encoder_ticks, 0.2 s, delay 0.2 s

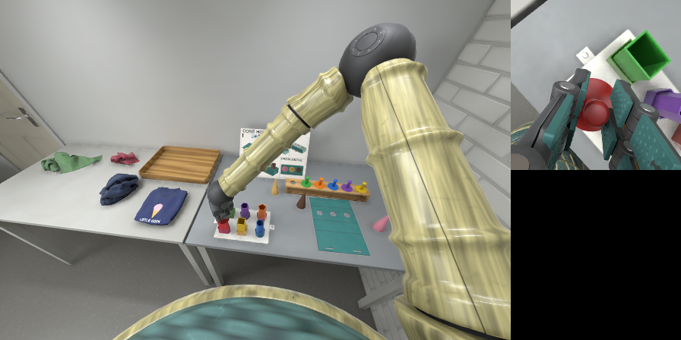R joints 121 -4 51 119 -107 -39 95, 538 214 938, 28 20 -94, 56 -83 0, 23. Torso joints 713. Base. Camera 134 11 1569, 74 10 -66, 13 -99 0
3427,2001,2627,3406,835,1607,3134,23,713,0,0,2048

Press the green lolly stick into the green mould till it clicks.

3434,2002,2630,3406,850,1609,3123,42,714,0,0,2048
